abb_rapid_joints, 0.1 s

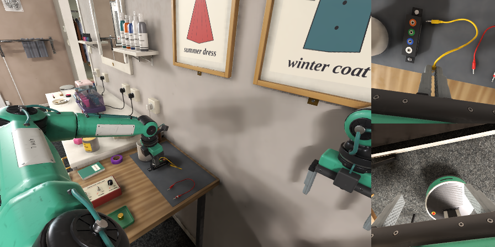R joints 111 3 -102 80 -68 84 -106, 570 98 267, 0 0 -100, 0 -100 0, 110. L joints 49 100 -67 97 91 -61 1, 421 697 86, 17 7 -98, 3 -100 -6, 7. Torso joints 533. Camera 110 75 632, 55 70 -45, 79 -62 0
T_ROB_R: MoveAbsJ [110.8,3.3,-101.6,80.4,-67.7,83.8,-106.2], vmax, fine, tool0;
T_ROB_R: g_MoveTo 110.0;
T_ROB_L: MoveAbsJ [48.6,100.4,-67.4,97.5,90.6,-61.2,0.8], vmax, fine, tool0;
T_ROB_L: g_MoveTo 6.6;
Set_torso [532.8];

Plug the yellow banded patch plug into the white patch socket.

T_ROB_L: MoveAbsJ [48.8,105.9,-73.8,98.9,95.0,-40.7,-2.2], vmax, fine, tool0;
T_ROB_L: g_MoveTo 0.4;
